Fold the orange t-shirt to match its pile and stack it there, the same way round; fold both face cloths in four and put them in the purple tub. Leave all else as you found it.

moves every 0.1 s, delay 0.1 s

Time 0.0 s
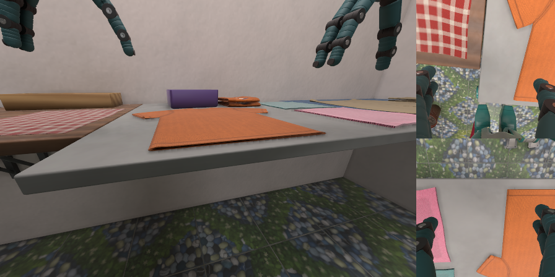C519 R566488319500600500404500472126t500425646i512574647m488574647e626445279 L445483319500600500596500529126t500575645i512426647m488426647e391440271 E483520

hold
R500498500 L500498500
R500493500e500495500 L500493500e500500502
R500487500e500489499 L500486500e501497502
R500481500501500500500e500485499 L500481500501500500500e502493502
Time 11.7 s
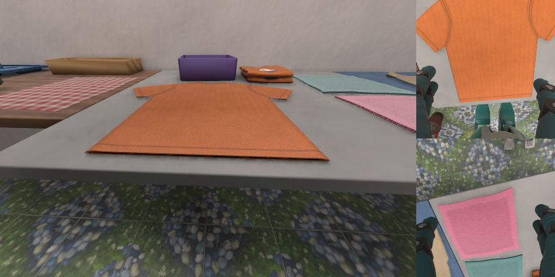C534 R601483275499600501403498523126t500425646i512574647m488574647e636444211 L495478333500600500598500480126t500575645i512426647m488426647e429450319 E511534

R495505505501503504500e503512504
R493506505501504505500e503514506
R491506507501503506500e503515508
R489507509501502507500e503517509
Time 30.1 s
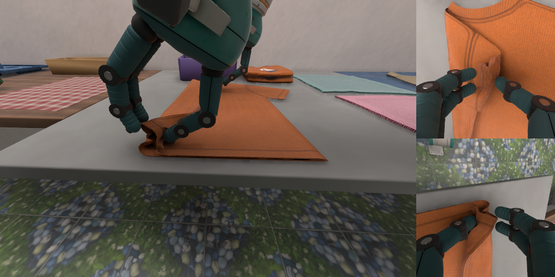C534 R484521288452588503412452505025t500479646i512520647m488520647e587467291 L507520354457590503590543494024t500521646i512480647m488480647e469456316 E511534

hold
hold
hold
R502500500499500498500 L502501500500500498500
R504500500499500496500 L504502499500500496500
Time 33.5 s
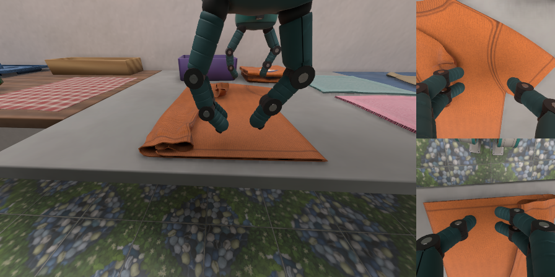C534 R508517287500600499400500505024t500479646i512520647m488520647e583450291 L525516352502600500600498494058t500538645i512463647m488463647e459456319 E511534

L482500499499499498500
L481500499500500497500
L482499499500500497500
L482500499499500498500
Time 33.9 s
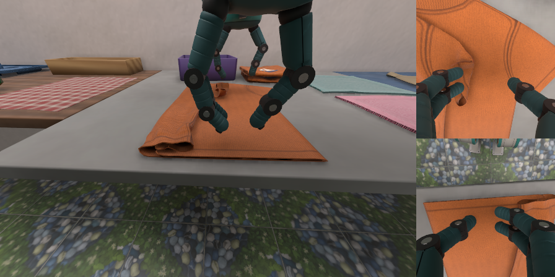C534 R508517287500600499400500506024t500479646i512520647m488520647e583450291 L517516352506600500600494494059t500539645i512462647m488463647e448456320 E511534

L483504498499500498500
L484508499
L488511499500500499500
L493512499
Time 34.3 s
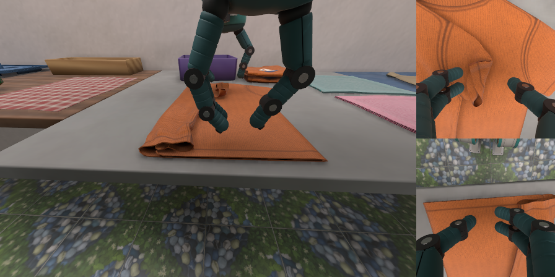C534 R508517287500600499400500506024t500479646i512520647m488520647e583450291 L510518351509600499599491495059t500539645i512462647m488463647e439457321 E511534

L497511500
L499510500
L500506500
hold
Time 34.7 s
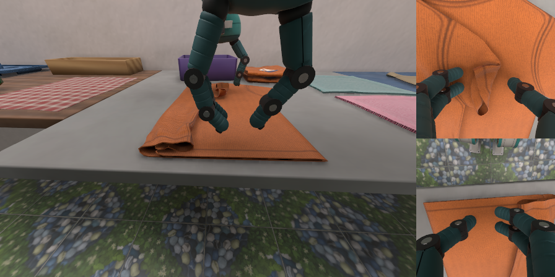C534 R508517287500600499400500506024t500479646i512520647m488520647e583450291 L509523351509600499599491495059t500539645i512462647m488463647e436460321 E511534

hold
L505500500
L508500500
L509500499
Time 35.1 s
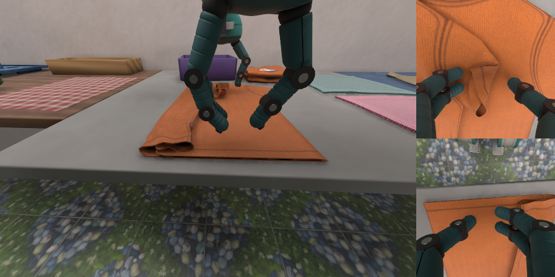C534 R508517287500600499400500505024t500479646i512520647m488520647e583450291 L510523351509600499599491494059t500539645i512462647m488463647e437460321 E511534

L509500499
L509500500
L509500500
L509500499
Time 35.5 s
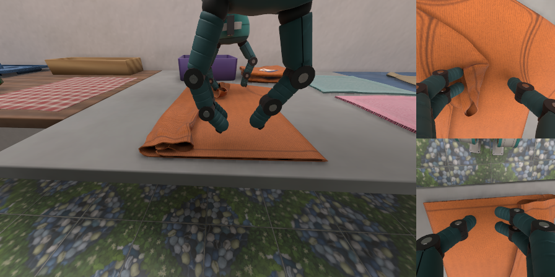C534 R508517287500600499400500505024t500479646i512520647m488520647e583450291 L514523351509600499599491495059t500539645i512462647m488463647e441460321 E511534

L509500499
L509500500
L508500500
L505500499
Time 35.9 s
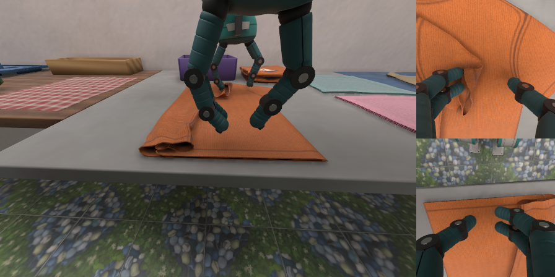C534 R508517287500600499400500505024t500479646i512520647m488520647e583450291 L518523350509600499599491495059t500539645i512462647m488463647e445461321 E511534

hold
hold
hold
hold
L504500500
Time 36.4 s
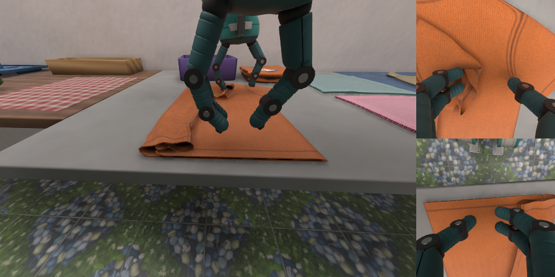C534 R508517287500600499400500505024t500479646i512520647m488520647e583450291 L519523350509600499599491494059t500539645i512462647m488463647e446461321 E511534

L509500500500500499500
L513500499
L514501499
L515500499
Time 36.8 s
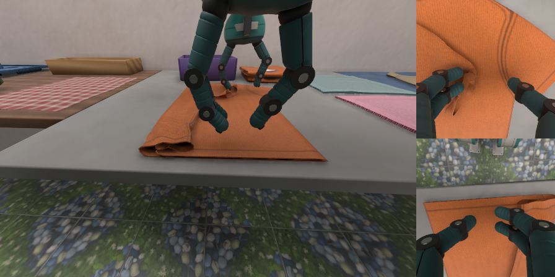C534 R508517287500600499400500506024t500479646i512520647m488520647e583450291 L523523350510600499599490495059t500539645i512462647m488463647e449461320 E511534

L516500499
L517497499
L516493499
L512489498
